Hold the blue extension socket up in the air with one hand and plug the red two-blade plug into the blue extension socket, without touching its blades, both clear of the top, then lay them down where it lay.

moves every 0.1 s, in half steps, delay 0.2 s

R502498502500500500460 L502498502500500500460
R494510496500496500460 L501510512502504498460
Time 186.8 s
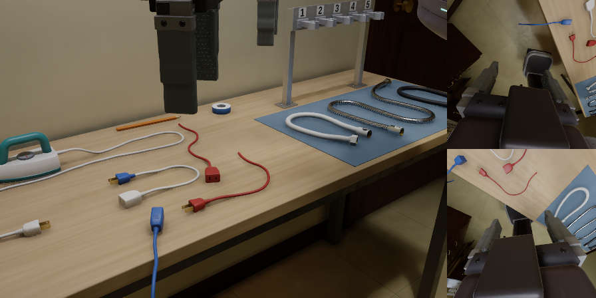C525 R520540452500600500516500599094e563427459 L493532353500600500516500599094e541426362

R481530489498492502474 L497530526504512498464
R467550480498486502500 L490554543504522496500
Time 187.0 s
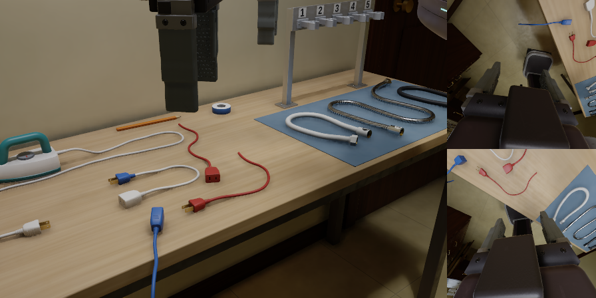C525 R520540452500600500516500599061e563427459 L493532354500600500517500599070e541426362

R457566472498482502500 L487570557506528496500
R450574469496478502500 L485578565508532496500
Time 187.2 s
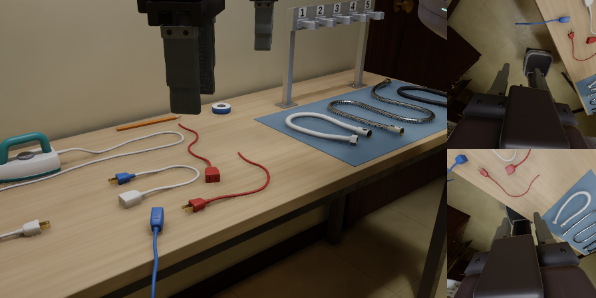C525 R517544450500600499512501599050e560430458 L492537357501600502522498597050e539428363

R450576469494476504500 L487580567508534498500
R452574468494474506500 L489580567508534500500
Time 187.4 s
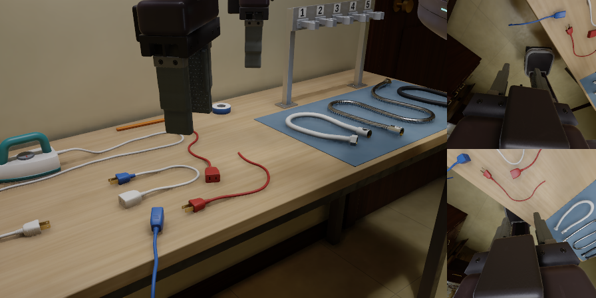C525 R512552447500600499504501600050e555436456 L490545363504600503533495594050e534433365

R452574466496474506500 L489578567508534504500
R450574467496472504500 L489578567510534505500
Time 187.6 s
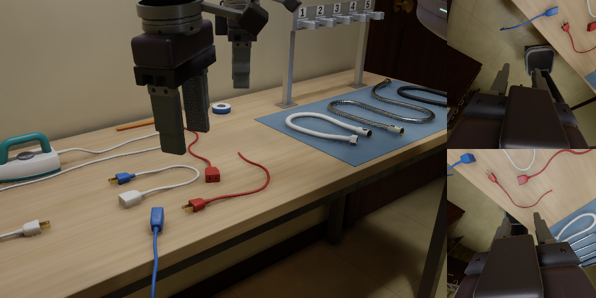C525 R506561444499600497495503600050e549444454 L489554370506600505545492589050e529440368

R450574467494470504500 L491578567510534505500
R450572467494468506500 L491576565508536508500
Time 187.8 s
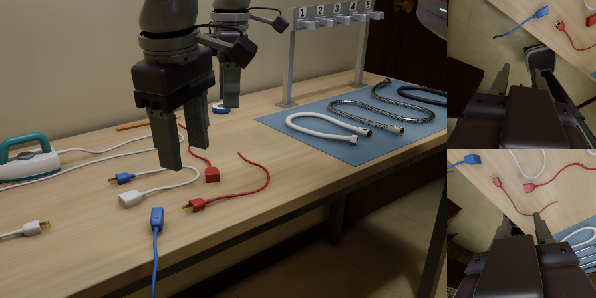C525 R501569440499600496485504599050e544452452 L487563378506600508556490582050e525447372

R452568466494466506500 L493572562509536510500
R456562468494466506500 L495566558509536512500
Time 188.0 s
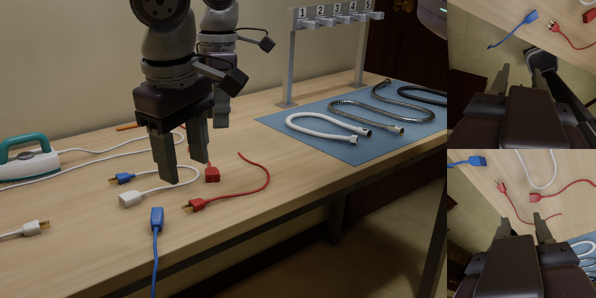C525 R496577436499600494474506596050e540462450 L486572384506599510566488574050e521454375

R460556470494466506500 L499560552509534514500
R467548474494466506500 L500554548509534516500
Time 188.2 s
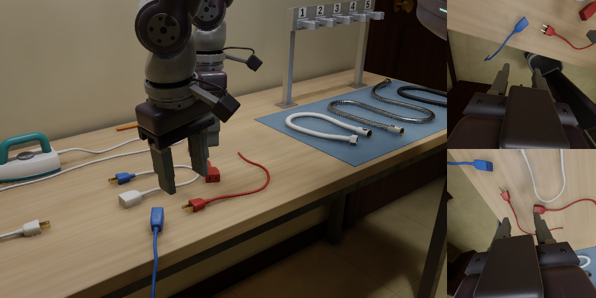C525 R491585433498600492462507592050e537471448 L485580391505599512576489564050e519462379

R471540477492466506500 L502548544507534516500
R475530481492468506500 L506538536507532514500
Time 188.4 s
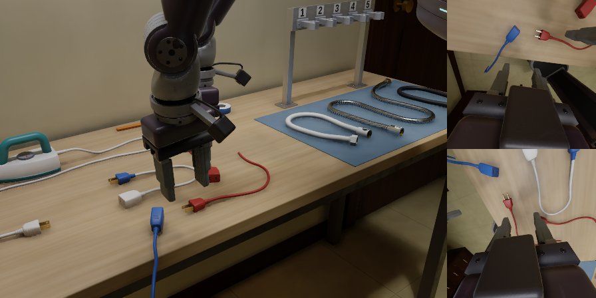C525 R486591429498599490450508586050e535481447 L485586396502599515584491554050e518468382

R481520485494470506500 L505526528505528514500
R489512489496476504500 L507516520505522512500
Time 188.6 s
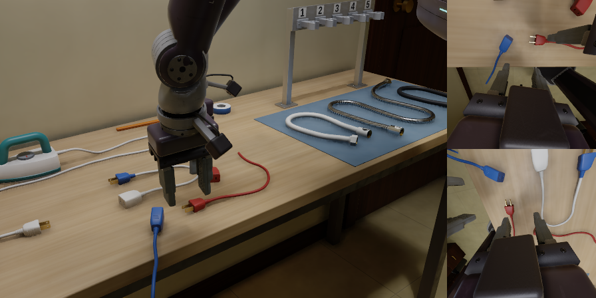C525 R484595427498599487440509579050e535488447 L485591401499599517590494542050e518472385

R494506492498484504500 L507508512502516508500
R498502496498492502500 L504502506500508506500
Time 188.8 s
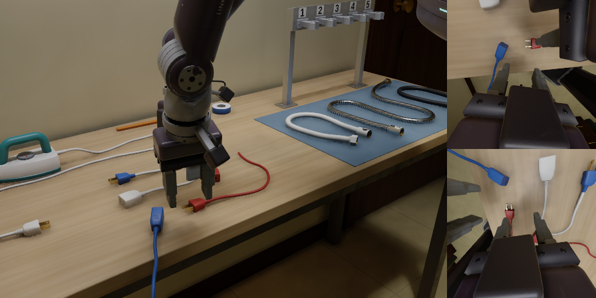C525 R482597425498599485432510572050e534493447 L485594403496598518594498533050e519475386

L504500502500504504500
hold
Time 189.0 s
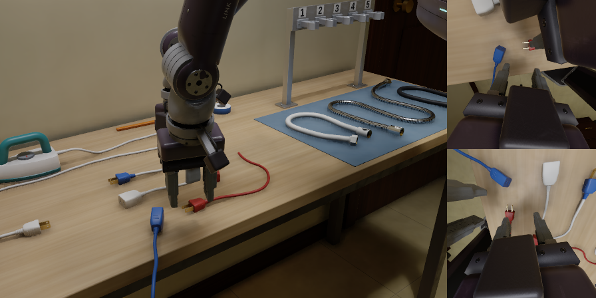C525 R481598425498599485428509569050e534496447 L486595404495598519596500528050e519476387

hold
hold
